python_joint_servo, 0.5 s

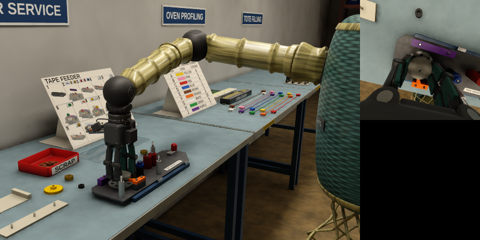R joints 98 29 75 99 95 78 -84, 744 -22 68, 0 -1 -100, -46 -89 1, 51. Torso joints 619. Base. Camera 550 985 488, 3 -97 -25, -100 -3 2
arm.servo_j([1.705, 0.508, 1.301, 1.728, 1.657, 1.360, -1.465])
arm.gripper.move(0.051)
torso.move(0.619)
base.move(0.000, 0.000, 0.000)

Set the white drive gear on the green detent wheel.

arm.servo_j([1.702, 0.511, 1.305, 1.728, 1.658, 1.353, -1.468])
arm.gripper.move(0.063)
